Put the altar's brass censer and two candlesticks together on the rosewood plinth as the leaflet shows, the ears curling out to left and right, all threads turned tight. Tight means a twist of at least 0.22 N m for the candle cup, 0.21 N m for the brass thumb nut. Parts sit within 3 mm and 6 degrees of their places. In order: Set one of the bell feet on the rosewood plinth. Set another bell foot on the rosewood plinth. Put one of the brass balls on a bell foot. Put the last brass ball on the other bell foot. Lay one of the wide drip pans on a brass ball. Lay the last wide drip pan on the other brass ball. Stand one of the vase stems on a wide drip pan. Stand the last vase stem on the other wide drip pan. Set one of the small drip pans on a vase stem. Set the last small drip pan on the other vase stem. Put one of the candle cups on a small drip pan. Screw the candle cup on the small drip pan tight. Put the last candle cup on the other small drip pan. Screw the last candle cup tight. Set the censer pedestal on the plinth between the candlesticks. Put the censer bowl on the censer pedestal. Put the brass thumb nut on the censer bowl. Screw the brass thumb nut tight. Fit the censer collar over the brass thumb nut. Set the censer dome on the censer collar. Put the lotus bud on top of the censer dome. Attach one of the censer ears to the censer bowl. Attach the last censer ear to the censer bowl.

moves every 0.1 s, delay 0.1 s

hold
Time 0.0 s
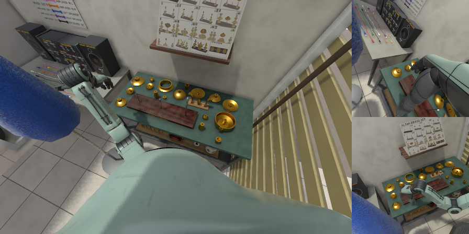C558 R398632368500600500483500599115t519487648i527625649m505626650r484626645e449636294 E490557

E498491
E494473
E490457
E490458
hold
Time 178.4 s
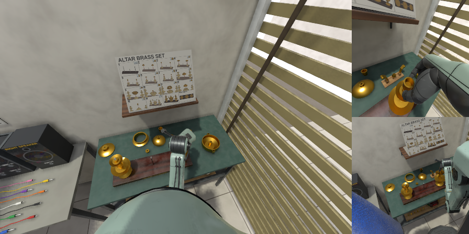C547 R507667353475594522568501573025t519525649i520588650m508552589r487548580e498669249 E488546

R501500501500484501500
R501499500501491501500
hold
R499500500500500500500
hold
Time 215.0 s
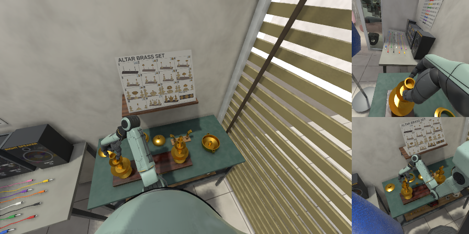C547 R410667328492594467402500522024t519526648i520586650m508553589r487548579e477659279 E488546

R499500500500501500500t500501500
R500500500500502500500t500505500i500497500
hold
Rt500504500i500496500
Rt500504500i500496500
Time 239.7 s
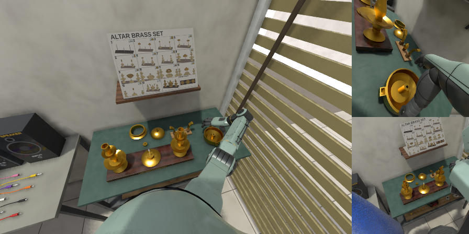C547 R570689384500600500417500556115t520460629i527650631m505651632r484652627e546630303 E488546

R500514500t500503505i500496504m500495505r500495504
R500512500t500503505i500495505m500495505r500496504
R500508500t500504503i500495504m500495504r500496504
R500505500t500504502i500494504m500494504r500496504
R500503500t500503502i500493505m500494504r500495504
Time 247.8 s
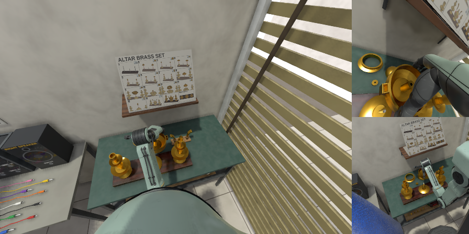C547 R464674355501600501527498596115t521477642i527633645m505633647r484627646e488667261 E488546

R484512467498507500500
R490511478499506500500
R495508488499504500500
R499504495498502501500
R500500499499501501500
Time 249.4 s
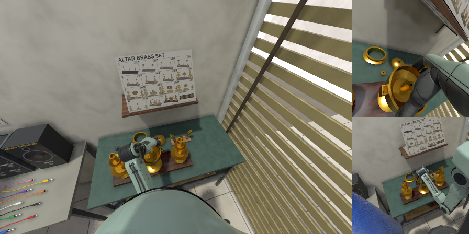C547 R457681341500600500539500592115t518476642i528632645m506632647r484627645e489669250 E488546

R501502500
R500502499
R500502499t498524505
R500502499
hold
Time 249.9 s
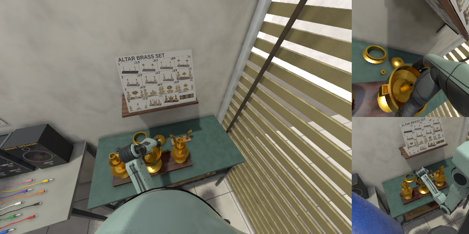C547 R458684341501600500539500592115t519476642i528632645m506632647r484627645e490669249 E488546

hold
hold
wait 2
R500503499500500501500
R500511499
R500520499
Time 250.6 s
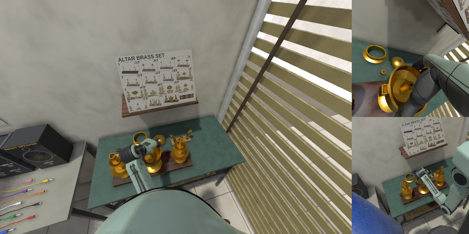C547 R457685341500600500539500592115t520476642i528632645m506632647r484627645e491669248 E488546

R500525499
R500524499
R500520499t498524505i497474506
R500512499
R500505499
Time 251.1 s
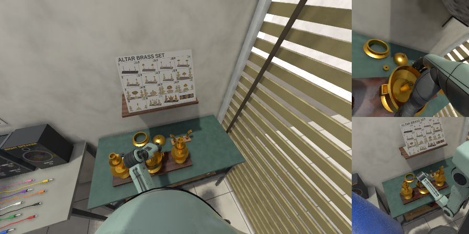C547 R457699341500600500539500592115t520476642i528632645m505632647r484627645e494670243 E488546

R500500499
hold
hold
R500500499t499518504i498480505m500488502r501496501
Rt499506502i499494502m500496501r500499500
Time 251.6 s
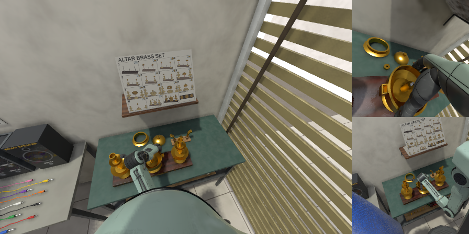C547 R458701341500600500539500592115t520476642i527632645m505632647r484627645e494670242 E488546

R500500499t499500500i500501500m500501500r500501500
Rt499499500
Rt499499499i500499500m500500499r500501499
Rt499499499i500499500m500500499
Rt498498497i500502498m500502497r501503498
Rt499495495i500506495m500507494r501509495
Rt499492494i500511491m500510491r500514490
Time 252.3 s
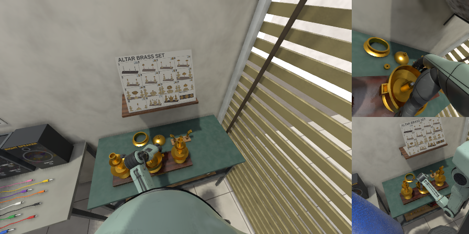C547 R457701341500600500539500592115t521473641i527635644m505635646r484629644e494670243 E488546

Rt500494496i500508493m500509493r500510492
Rr500508494
Ri500501500r500505497
Rt500501501
hold
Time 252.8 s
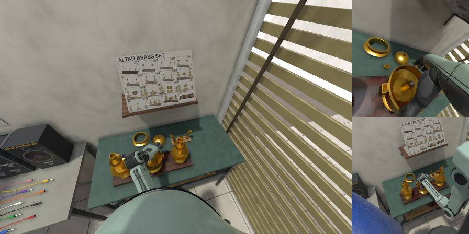C547 R457701341500600500539500592115t520466635i528645636m505646637r484645633e494670243 E488546

Ri500498502m500498502r500498502
R499500500t500503501i500494504m500495504r500495504
Rt500505502i500493505m500494504r500494504
R499501500t500505503i500493505m500494504r500494504
Rt500505503i500495504m500495504r500495504
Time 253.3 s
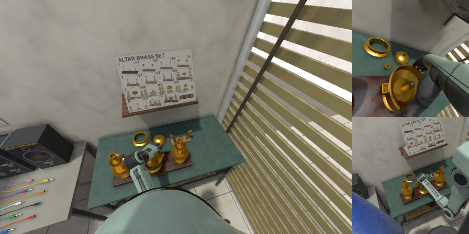C547 R457701341500600500539500592115t520471638i527639640m505641640r484640637e494670243 E488546

Ri500494504m500495504r500495503
Ri500493504m500495504r500495503
Rt500501501i500498501m500494504r500495503
Rt500499499i500496501m500499500r500495503
Rt500511504i499491503m500497500r500495503
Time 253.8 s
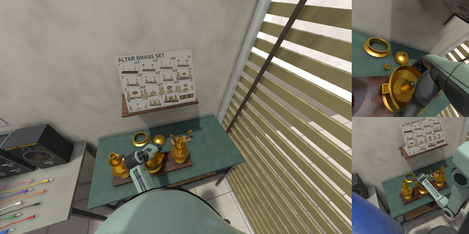C547 R457701342500600500539500592115t519474640i528635644m505634646r484633642e494670243 E488546

Rt501524507i499484505m500493500
Rt501533508i499478506m500489501
R500501499r500495501
Rt500531507i499476507m501487503r500494502
R500501500500500500500
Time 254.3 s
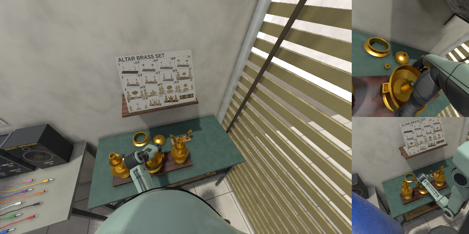C547 R457701341500600500538500592115t520478642i527634644m505634645r484629644e494670243 E488546

hold
hold
R499502500500498500500
R499502500500497500500
hold
Rt497530506r501494502
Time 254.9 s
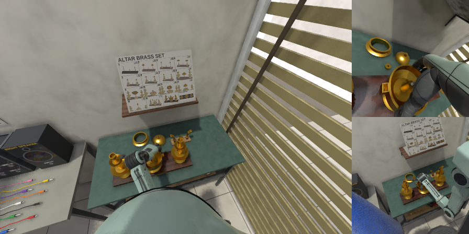C547 R457701342500600500536500593115t521478643i527634644m505634646r484629644e494670243 E488546

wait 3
Rt498515504i500488504m500494501r500497501
R499503500t501500500i500500501m500499500r500499500
Rt500499500i500501500m500501500r500501500
Rt500499499i500500499m500501499r500501499
Ri500500499
Rt499499499i500500499m500501499r500501499
Rt500496496i500504496m500505496r501505497
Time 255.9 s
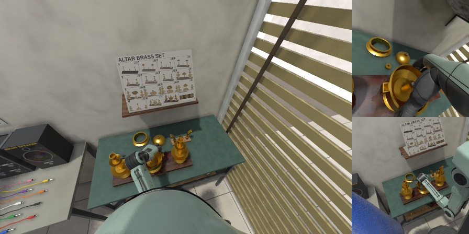C547 R457702341500600500536500593115t521475641i527637643m504636644r483630644e494670242 E488546

Rt501492494i500508493m501508493r501509493
Rt499491494i500508493m501508493r501511491
Rt499494497i500505496r500508494
Rt499498499i500501499r499507495
hold
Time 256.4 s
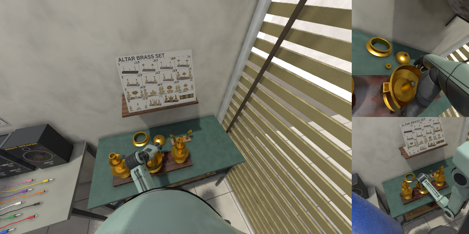C547 R457702341500600500536500593115t520466635i527645635m505645637r484642635e495670242 E488546

Rr500503498
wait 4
R501501500
hold
hold
hold
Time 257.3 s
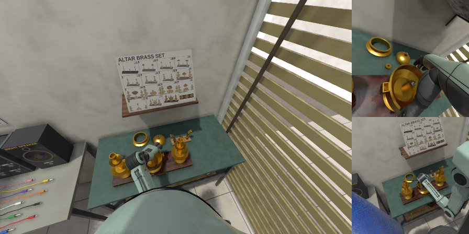C547 R457702341500600500536500593115t519466636i527645636m505646637r484646632e495670242 E488546

R500492500
R500484500
R500481500
R500484500
R499490500
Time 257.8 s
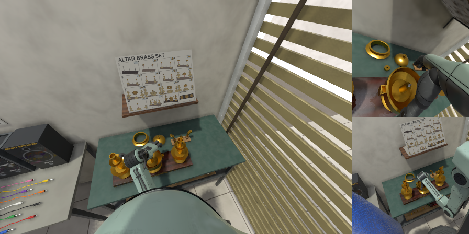C547 R457696341500600500536500593115t519466636i527645636m505646637r484646632e494670243 E488546

R500497500
hold
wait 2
Rt500502502i498497503m500491502r500498501
Rt501508506i496491508m500456502r499472507
Rt501514509i494486510m501422481r500426494
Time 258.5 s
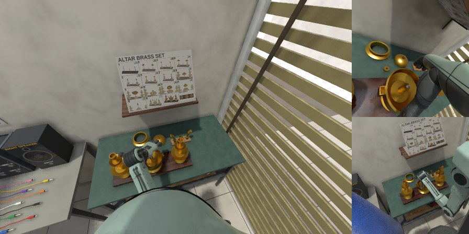C547 R457694341500600500536500593115t519467637i526644637m505640638r484644633e493670244 E488546

Rt498518509i495482510m502424459r502413464
Rt500513506i496487506m502454454r503437446
Rt501507503
Rt501503501
Rm500499496r501499492
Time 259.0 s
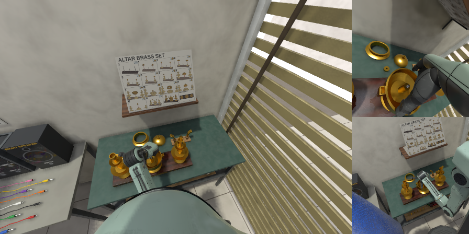C547 R457694341500600500536500593084t520486647i520625648m507553592r486549587e493670244 E488546

R500499500500499500500t499506501i500499500r500500494
R498494502500497501500t500509501i500495501r500500496
R496488505501494502500t500511501i500493501
R490485514501490503500t500511500i500491501
R483485524501486504500t500511500i500490500
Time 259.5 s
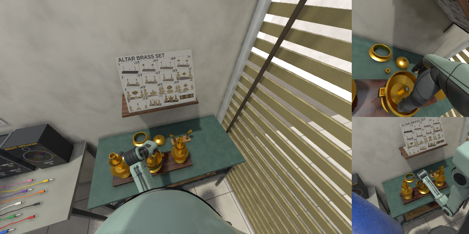C547 R456691343498600501529500596069t519498649i520618650m507553589r486548580e493670245 E488546

R479490532501484505500t500511500i500490500
R477495536501484506500t500511500i500490500
R478500536501483506500t500511500i500490500
R481505533501483506500t500510500i500489500
R485509531500483506500t500503500i500489500
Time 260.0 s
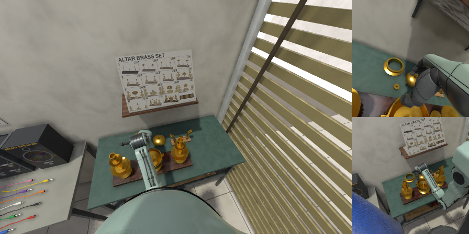C547 R444688361488599499498501600043t519515649i520601650m507553589r486548580e488667259 E488546

R488511529500483505500t500502500i500495500
R491514526500483505500t500502500i500496500
R493517522500483505500t500507500i500493500m500500499r500500499
R496518519499483505500t500499500i500499500m501500500
R499519516499483505500t500501500i500498500
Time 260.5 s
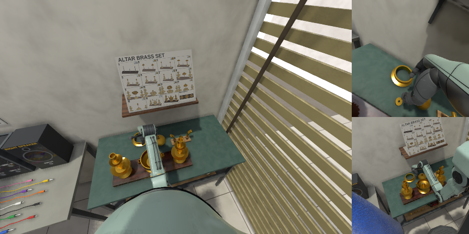C547 R437695375481598492466501594031t519521649i520591650m507553589r486548580e486664272 E488546

R502520514499483505500t500499500i499502500m500500501
R504522512499482504500i500501500r500500501
R506522509498482503500i500501500
R507522506498483503500
R509522504498483503500
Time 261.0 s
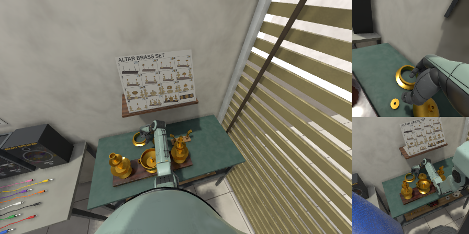C547 R439706381479596482436501577033t519520649i520592650m508553590r486548580e488658286 E488546

R510523503497483503500
R510521501497484503500
R510519500498485502500
R508516498498486502500
R507513497498487501500
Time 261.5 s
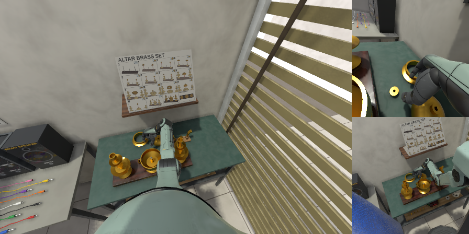C547 R444718382482594471415500553033t519520649i520592650m508553590r486548580e491648301 E488546

R505509497498490501500
R502504498499494500500
R500502499500497500500
hold
hold
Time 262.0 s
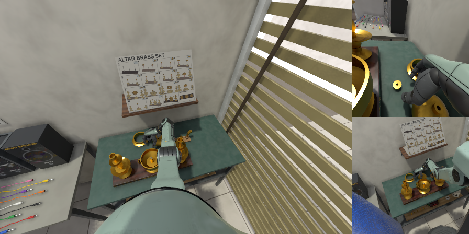C547 R446722380484593466409500541033t519520649i520592650m508553590r486548580e491639312 E488546

hold
hold
R498505495t500502500i500498500
R495511489499500499500t500505500i500495500
R493514486
R493513486t500504500i500495500
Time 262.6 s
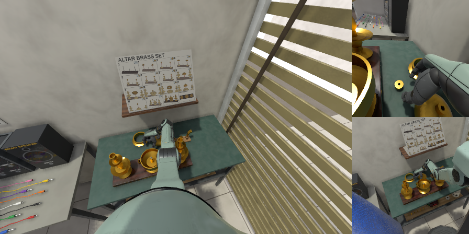C547 R445724378485593466409500541031t519522649i520590650m508553590r486548580e490640310 E488546

R495511488t500504500i500495500
R496509491t500504500i500495500
R497506494t500504500i500495500
R498504496t500504500i500495500
R499502498t500504500i500495500
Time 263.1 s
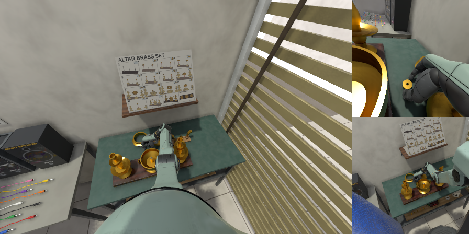C547 R442729372485593465409501541021t519528649i520583650m508553590r486548580e489645305 E488546

Rt500504500i500495500
Rt500504500i501495500
Rt500501500i501495500
Rt500503499i500496499r500500499
Rt501509497i501491497m500500497r500500497
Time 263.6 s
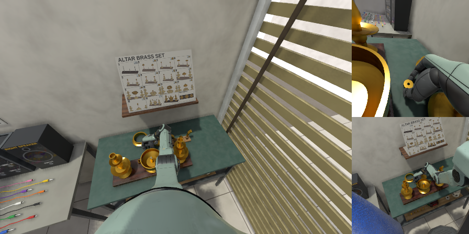C547 R442730372485593465409501541014t520532649i521578651m508553590r486548580e489645305 E488546

Rt501516496i502487496m500500496r500500496
Rt501516496i502486496
R500498500m500500496r500500496
R500492500500501500500m500500496
R499484501500503500500m500500496r500500497
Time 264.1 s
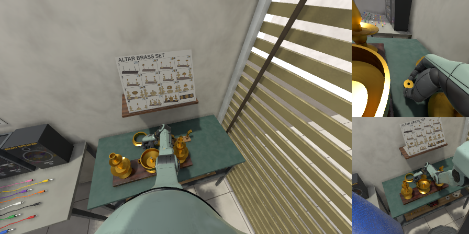C547 R442730372485593465409501541012t519533648i521576650m508553585r486548576e489645305 E488546

R498476503500507500500m500500496r500501497
R498471503500511500500
R499468503500513500500t502515497m500500496r500501497
R499466503500515501500
R501463502499516501500m500500497r500501497
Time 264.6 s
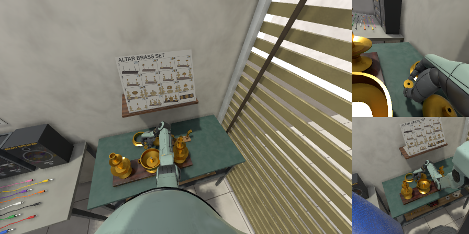C547 R441718373481593468415501553012t519533648i521576650m508553580r486549571e490653294 E488546

R504461499499516500500
R507460493500515500500
R512462484499512500500i502485496m500501499r500501499
R516466477499509500500
R520472469
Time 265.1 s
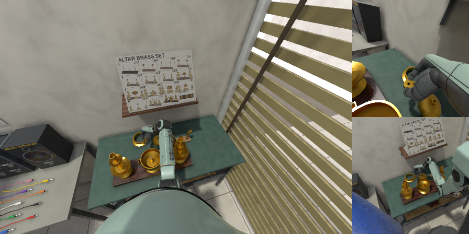C547 R444695371472593476436500576012t519534649i521577650m508553576r486551568e492661281 E488546

R522482461499498500500
R522492457499494500500
R520499458499492500500
R516505463499491500500
R511508473498492500500
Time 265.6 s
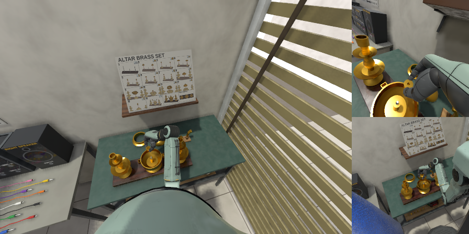C547 R455686350472593476434499575012t519534649i521577650m508554576r486551567e496667265 E488546

R506509484
R503507493499498500500
R501504498
hold
hold
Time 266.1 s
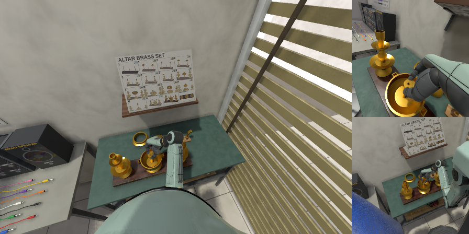C547 R458689342474593473429500570012t519534649i521577650m508554576r486551567e497668258 E488546

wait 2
R501500500
R501502500
R501504500
R500505500
R500505500
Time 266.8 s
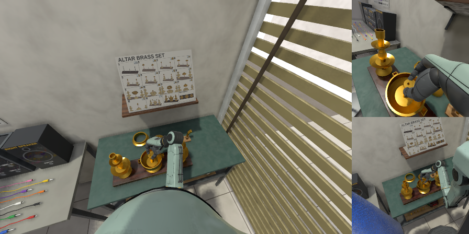C547 R459690342474593473429500570012t519534649i521577650m508554576r486551567e497668258 E488546

R500504500
R501504500
R500504500
R500505500t503514496
R500505500
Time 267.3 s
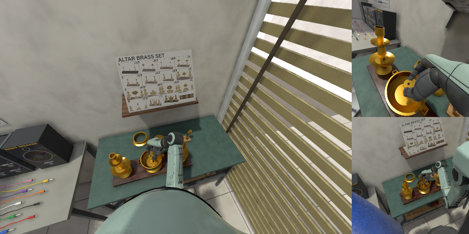C547 R459693342474593473429500570012t519534649i521577650m508554576r486551567e497668258 E488546

R500503500
R500501499
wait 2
Rt501509498i501491498
Rt500502500i500499500
Rt500499500i500501500
R500501498
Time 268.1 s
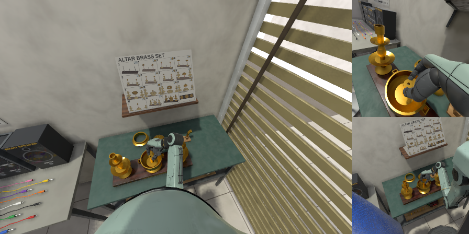C547 R459694342474593473429500570014t520533649i520578651m508554576r486551567e497668257 E488546

R500501490t500499500i500500499
R502502484t500499500i500500499
R508501492t500496500i500501499
R514501503t500495500i500499499m500499506r500498505
R518501507t500497500m500498509r500499506
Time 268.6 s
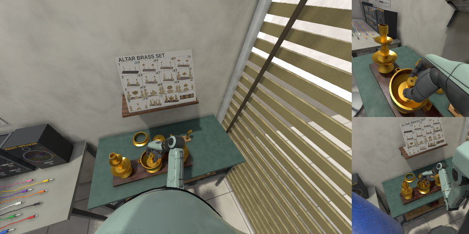C547 R461695339474593473429500570023t520530649i519590651m508554576r486551567e498669254 E488546

R519500508i501491498m500498509r500499506
R511501511i501488498m500500507r500499507
R501501514i502488498m500501505
R497500510i501495499m500500503r500499505
Ri500501501m500500502
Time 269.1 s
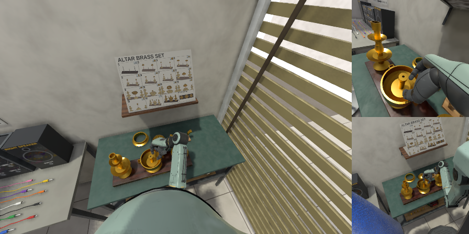C547 R465695345474592473429500570020t520528649i520581649m508552588r486549578e498668259 E488546

R500500501i499503501
Ri499503501
hold
hold
hold
